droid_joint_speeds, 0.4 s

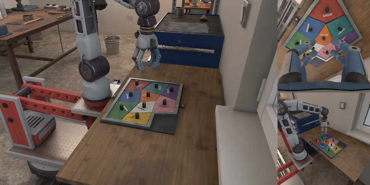R joints 19 -10 119 0 71 -67, 633 -107 957, 0 0 -100, 67 74 0, 40, tips 18 -29 147, 18 28 146, -18 28 146, -18 -27 146. Torso joints 187. Base. Camera 838 -994 1352, -23 83 -50, 97 26 0

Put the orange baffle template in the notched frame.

[0.00, -0.02, -0.07, 0.00, 0.09, 0.00, 0.68, 0.000, 0.000, 0.000, 0.000, 0.000, 0.000, 0.000, 0.000, 0.000, 0.000, 0.000, 0.000, 0.000, 0.000, 0.000, 0.000]
